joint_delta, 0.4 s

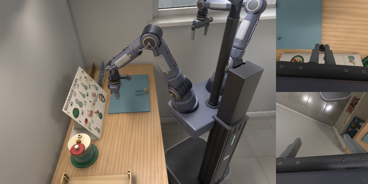R joints 2 4 15 98 -21 83 16, 381 -231 337, 0 0 -100, 0 100 0, 110. L joints 11 13 -35 106 -8 49 16, 315 478 158, 0 -1 -100, -83 56 -1, 13. Torso joints 580. Base. Camera -600 794 1001, 68 -34 -65, -50 -86 -7

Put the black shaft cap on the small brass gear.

R500501500500500500500500 L629514468388572569368487 B500500500
